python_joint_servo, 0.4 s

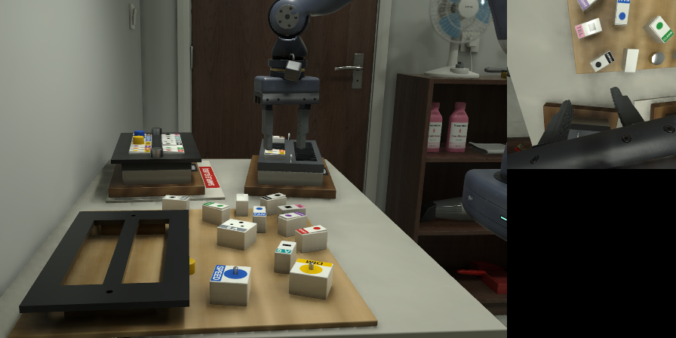R joints 15 37 87 0 56 -119, 503 -120 132, 0 0 -100, 97 24 0, 56. Torso joints 504. Base. Camera 664 823 308, -11 -97 -23, -99 10 2
arm.servo_j([0.262, 0.646, 1.513, -0.005, 0.982, -2.070])
arm.gripper.move(0.056)
torso.move(0.504)
base.move(0.000, 0.000, 0.000)

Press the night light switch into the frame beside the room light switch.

arm.servo_j([0.017, 0.652, 1.555, 0.002, 0.938, -2.094])
